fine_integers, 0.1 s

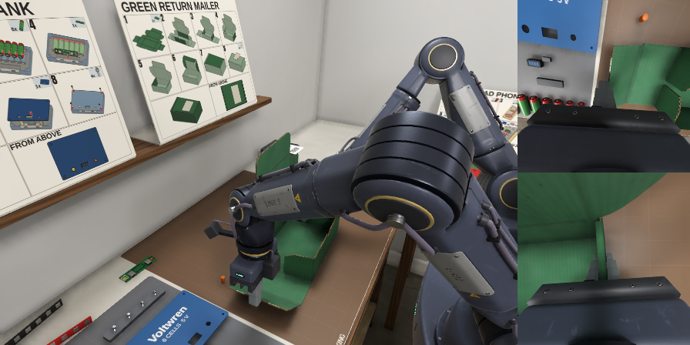R 516 -105 23, 51 4 -86, 8 -100 0, 9. L 460 265 57, 0 1 -100, 8 -100 -1, 0. Base. Camera 192 696 593, 46 -77 -45, -86 -52 0
51581,-10499,2345,-30073,-1244,-8284,945,46036,26476,5654,-31328,-1274,48,0,0,0,0

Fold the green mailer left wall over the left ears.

51914,-10735,1517,-29967,-1051,-8633,809,46119,26086,6699,-31419,-1268,25,0,4,-8,-4
